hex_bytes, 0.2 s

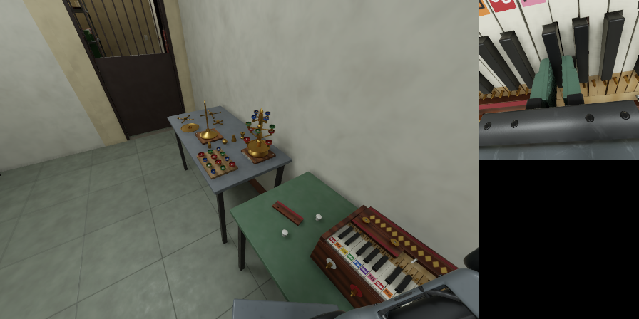R 555 609 107, 1 100 0, -51 0 86, 11. Base. Camera 792, 0 62 79, 100 0 0

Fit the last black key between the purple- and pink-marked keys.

7FF7FF837800800800FF4800800800
